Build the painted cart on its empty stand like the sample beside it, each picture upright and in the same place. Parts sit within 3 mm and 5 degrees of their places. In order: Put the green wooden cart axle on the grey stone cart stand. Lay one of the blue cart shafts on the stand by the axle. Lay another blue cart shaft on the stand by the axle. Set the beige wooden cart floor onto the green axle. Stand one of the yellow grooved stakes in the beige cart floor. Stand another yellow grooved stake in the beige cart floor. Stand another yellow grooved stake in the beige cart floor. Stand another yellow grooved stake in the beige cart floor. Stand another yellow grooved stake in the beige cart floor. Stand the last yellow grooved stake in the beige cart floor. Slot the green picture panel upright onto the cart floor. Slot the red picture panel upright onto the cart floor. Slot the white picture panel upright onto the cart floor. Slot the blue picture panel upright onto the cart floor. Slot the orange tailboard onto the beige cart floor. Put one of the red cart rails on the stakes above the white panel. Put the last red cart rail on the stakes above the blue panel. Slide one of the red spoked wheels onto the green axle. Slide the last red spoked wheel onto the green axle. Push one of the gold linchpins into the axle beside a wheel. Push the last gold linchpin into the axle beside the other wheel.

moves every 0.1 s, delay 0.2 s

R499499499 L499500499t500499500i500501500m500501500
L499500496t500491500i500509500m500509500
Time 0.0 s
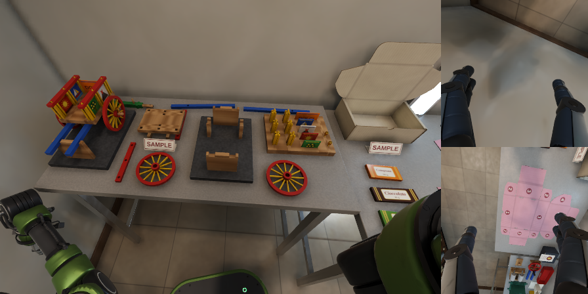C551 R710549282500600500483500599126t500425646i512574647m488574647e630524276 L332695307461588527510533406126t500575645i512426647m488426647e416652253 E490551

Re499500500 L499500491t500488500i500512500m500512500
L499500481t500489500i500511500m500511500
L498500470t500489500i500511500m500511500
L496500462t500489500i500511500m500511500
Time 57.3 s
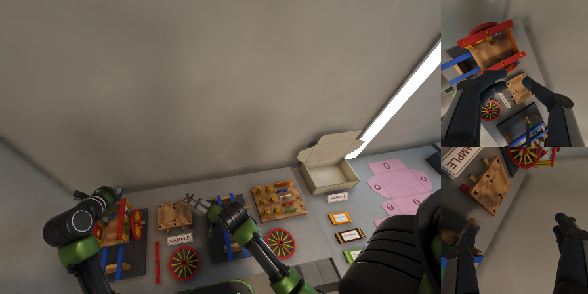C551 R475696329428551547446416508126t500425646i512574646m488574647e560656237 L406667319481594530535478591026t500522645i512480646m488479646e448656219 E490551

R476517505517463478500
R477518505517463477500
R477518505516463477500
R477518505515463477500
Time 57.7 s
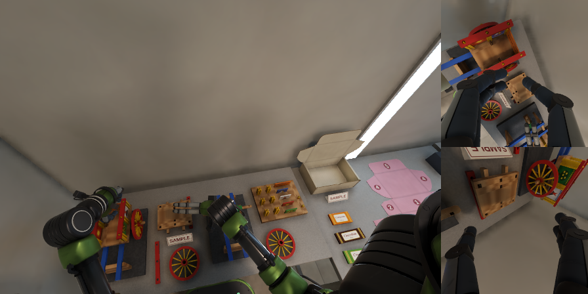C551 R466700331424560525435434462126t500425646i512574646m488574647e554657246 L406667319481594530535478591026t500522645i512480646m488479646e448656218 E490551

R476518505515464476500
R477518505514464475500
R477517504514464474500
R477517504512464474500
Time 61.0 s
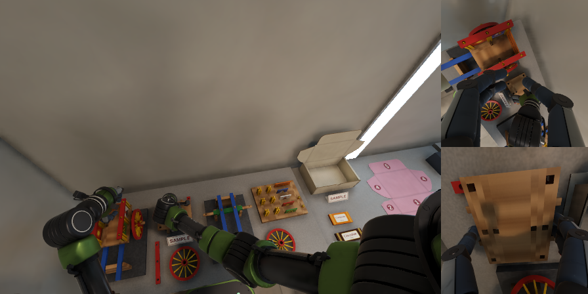C551 R443734336500600500518500402120t500431646i512568647m488568647e514648274 L406667319481594530535478591026t500522645i512480646m488479646e448656218 E490551

Rt500519503i500485502m500485502
Ri500484502m500485502
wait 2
R501494499
R501487499
R502477499499503502500
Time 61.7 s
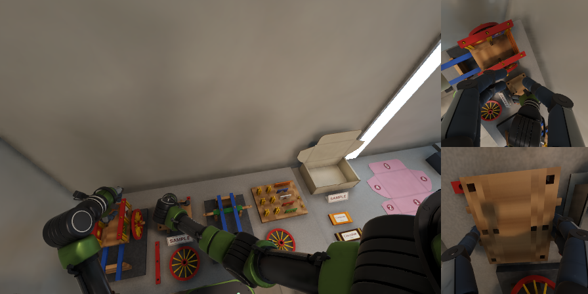C551 R443734336500600500518500402113t500435646i512565647m488565647e514648274 L406667319481594530535478591026t500522645i512480646m488479646e448656218 E490551

R503470499498507506500
R506471499496515513500
R508475499493524519500
R510481498491531524500
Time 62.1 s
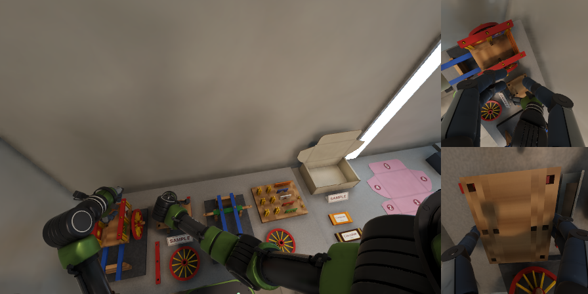C551 R444728336497600499515500401113t500435647i512565647m488565647e517649272 L406667319481594530535478591026t500522645i512480646m488479646e449656218 E490551

R511485498489535526500
R511487497488536526500
R511487498487537526500
R511486497486537525500
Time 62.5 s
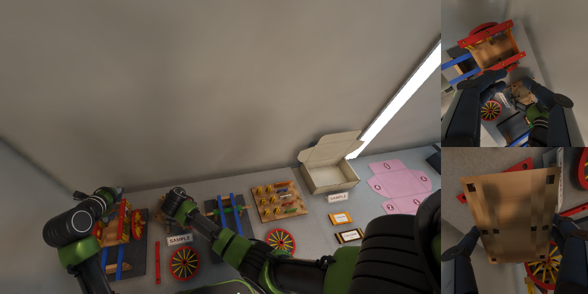C551 R445721335470595495482490402113t500435647i512565647m488565647e527653268 L406667319481594530535478591026t500522645i512480646m488479646e448656218 E490551

R511486497486537524500
R511486496485538524500
R511486496484538523500
R511486496483538522500
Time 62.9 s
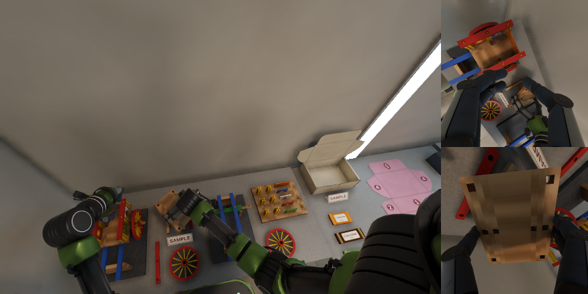C551 R448716335441581502448464423113t500435646i512565647m488565647e536656262 L406667319481594530535478591026t500522645i512480646m488479646e448656218 E490551

R510485496482538522500
R510485496482538521500
R510485495481538520500
R509484495480538519500
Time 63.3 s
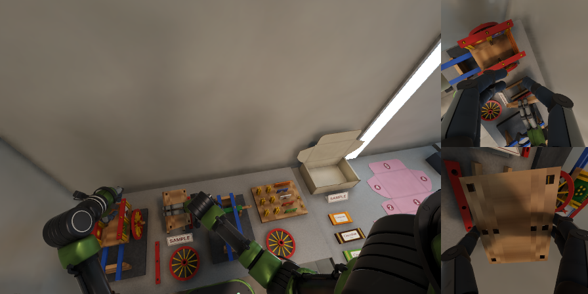C551 R451711334425563519435435462113t500434646i512565647m488565647e544657256 L406667319481594530535478591026t500522645i512480646m488479646e448656218 E490551

R509483495479538519500
R509483496479538518500
R509483495478538517500
R509482496477537516500
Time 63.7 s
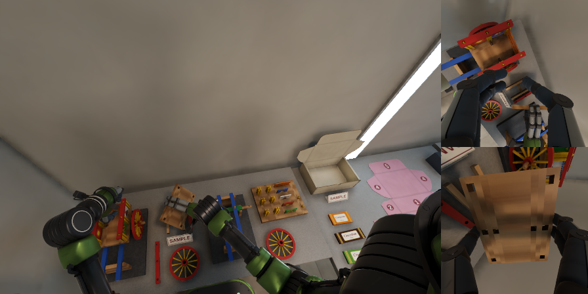C551 R454705333426552541446416509113t500434646i512565647m488565647e549658252 L406667319481594530535478591026t500522645i512480646m488479646e448656218 E490551

R509482496476537515500
R509484496475537514500
R508487496474537513500
R508491496473537511500
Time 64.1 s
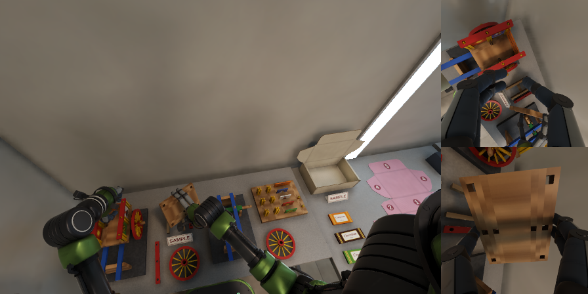C551 R458699332439553559478417551113t500434646i512565647m488565647e551658249 L406667319481594530535478591026t500522645i512480646m488479646e448656218 E490551

R508495497472537509500
R509498498471536506500
R509499498470536505500
R508500499469535503500
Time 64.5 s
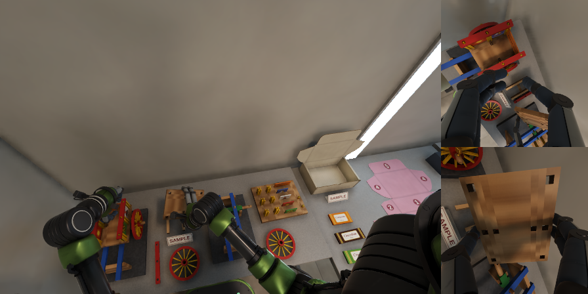C551 R461696331459566563519439576113t500434646i512565647m488565647e550658251 L406667319481594530535478591026t500522645i512480646m488479646e448656218 E490551

R508500499469535502500
R508500499468535500500
R508501499468534499500
R508501500468532497500
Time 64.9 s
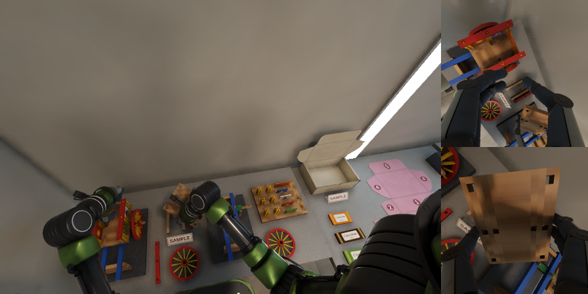C551 R464696331480586548556470577113t500434646i512565647m488565647e544657256 L406667319481594530535478591026t500522645i512480646m488479646e448656218 E490551

R508501500470530496500
R506500500475523496500
R505499499483516497500
R503499499491508498500
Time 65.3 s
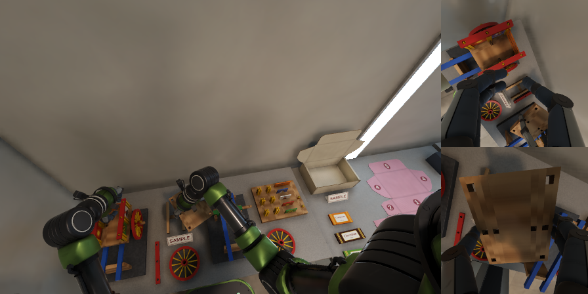C551 R467698330496599515583495555113t500434646i512565647m488565647e538656265 L406667319481594530535478591026t500522645i512480646m488479646e448656218 E490551

hold
R501499499499501500500
hold
hold
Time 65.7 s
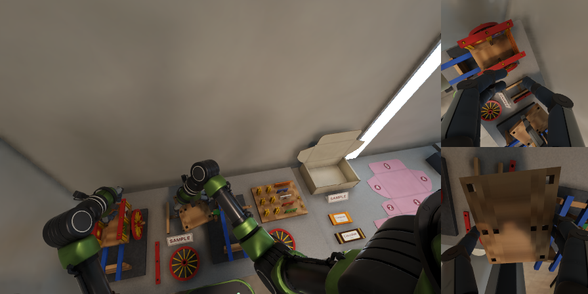C551 R469698330500600500590500543113t500434646i512565647m488565647e536655269 L406667319481594530535478591026t500522645i512480646m488479646e448656218 E490551

B500500499
B500497490
B500493473
B500488455
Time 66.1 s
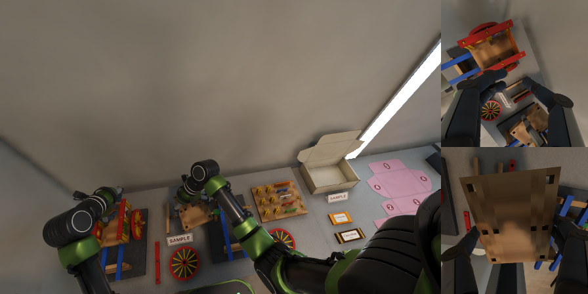C551 R469698330500600499591500542113t500434646i512565647m488565647e536655269 L406667319481594530535478591026t500522645i512480646m488479646e448656218 E490551

B499486443
B499484440
B499485444
B500488455
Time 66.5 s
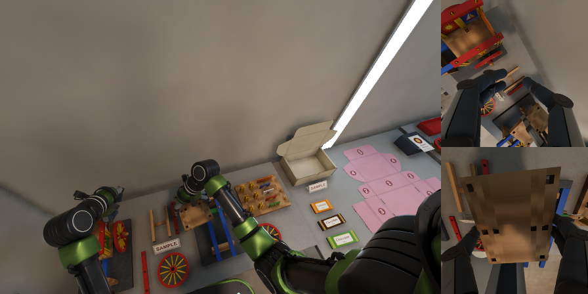C551 R469698330500600499591500542113t500434646i512565647m488565647e534655269 L407667319481594530535478591026t500522645i512480646m488479646e448656217 E490551

Rt500516503i500483503m500484503 B500494472
hold
hold
hold
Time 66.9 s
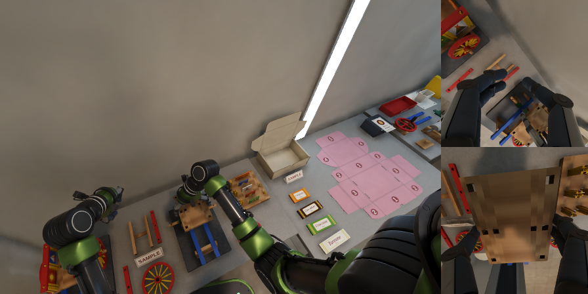C551 R468698329499600499590501543113t500434646i512565647m488565647e534655269 L405667318481594529535479591026t500522645i512480646m488479646e446656217 E490551

hold
hold
hold
R502503499
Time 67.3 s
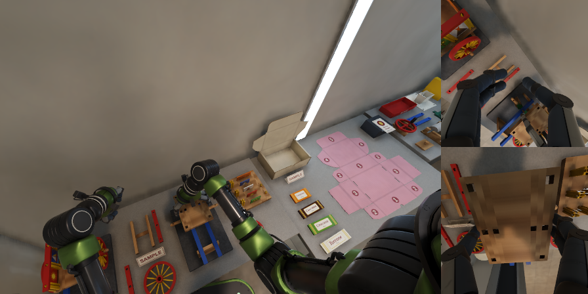C551 R469698330500600500591500543113t500434646i512565647m488565647e537655269 L406667319481594530535478591026t500522645i512480646m488479646e449656218 E490551

R501508499
R501514499
R501517500
R501517500
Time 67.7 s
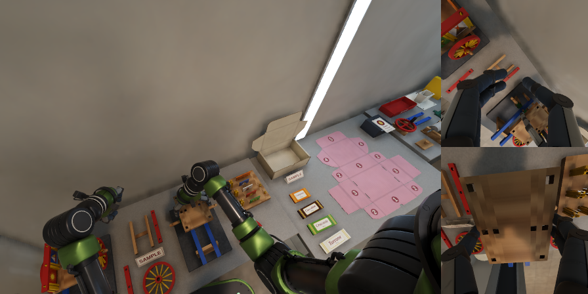C551 R468700330500600499590501543113t500434646i512565647m488565647e535655269 L406667319481594530535478591026t500522645i512480646m488479646e448656218 E490551

R501514499
R501509499
R501506499
R501504499
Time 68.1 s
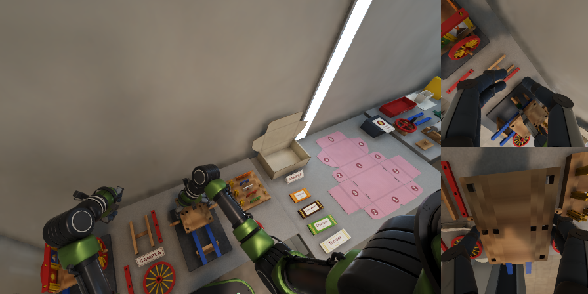C551 R469706330500600499590500543113t500434646i512565647m488565647e536655268 L406667319481594530535478591026t500522645i512480646m488479646e448656218 E490551

hold
hold
hold
R500501499
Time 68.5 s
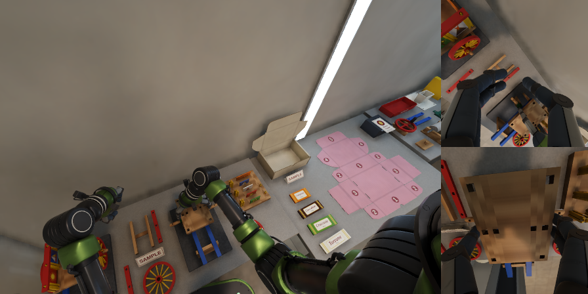C551 R469707330500600500591500543113t500434646i512565647m488565647e536655268 L406667319481594530535478591026t500522645i512480646m488479646e448656218 E490551

R499503499
R498506500
R498508500
R499509500
R500509499
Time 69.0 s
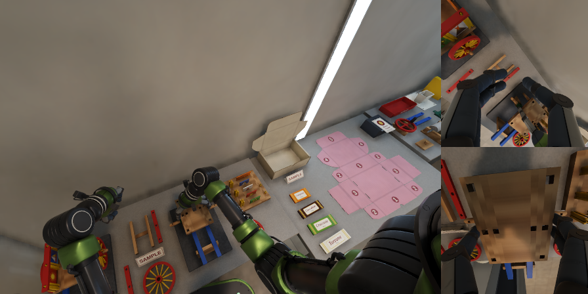C551 R468709330500600499590500543113t500434646i512565647m488565647e536655268 L406667319481594530535478591026t500522645i512480646m488479646e448656218 E490551

R501507499
R501505499
hold
R501501499
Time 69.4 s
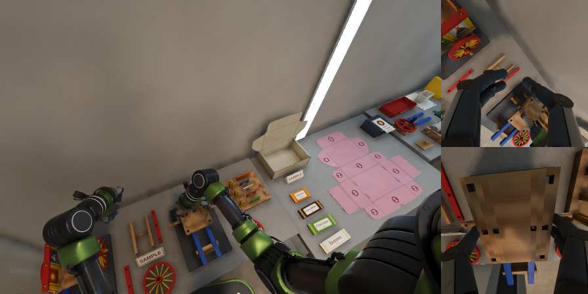C551 R468712330500600499590500543113t500434646i512565647m488565647e536655269 L406667319481594530535478591026t500522645i512480646m488479646e448656218 E490551

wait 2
Rt500508502i500491502m500492502
Rt500501500i500500501m500500501
Rt500499500i500502500m500501500
Rt500498500i500502500m500502500
Rt500497501i500503500m500503500
hold
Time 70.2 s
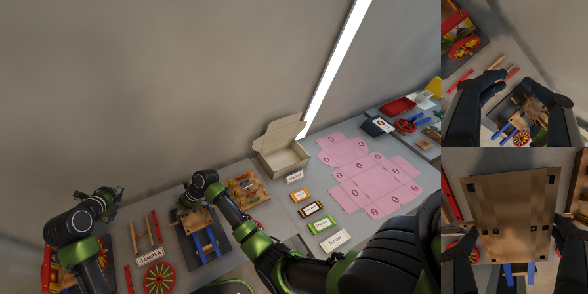C551 R468713330500600500590500543117t500432646i512567647m488567647e536655269 L406667319481594530535478591026t500522645i512480646m488479646e448656218 E490551

hold
Rt500499500i500501500m500501500
R500497499t500496499i500504500m500504500
R500493499
R501485499502499501500t500507499i500491500m500492500
